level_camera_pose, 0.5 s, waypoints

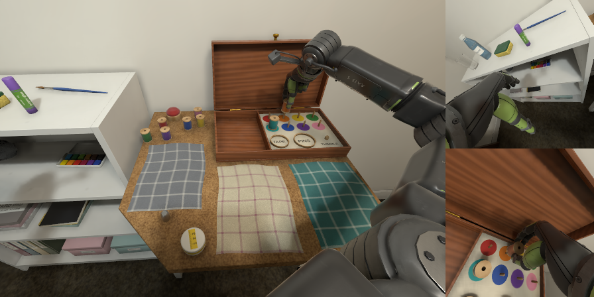R 224 336 591, -1 100 0, 11 0 99, 23, tips 16 28 124, 24 66 125, 6 65 125, -10 43 56, -22 42 51. L -463 242 195, 0 100 0, 52 0 -85, 96, tips 15 12 123, 21 -106 124, 4 -106 125, -13 -107 122, -28 -104 102. Base. Head -31 43. Camera 428, 0 68 73, 100 0 0
R556584398499600500511500599023t500500500i500500500m500500500r500500500l500500500 L384561299500600500552500415096t500500500i500500500m500500500r500500500l500500500 B500500500 E500500

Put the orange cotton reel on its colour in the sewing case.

R556587398500600501511499599008t502517495i499491498m501492497
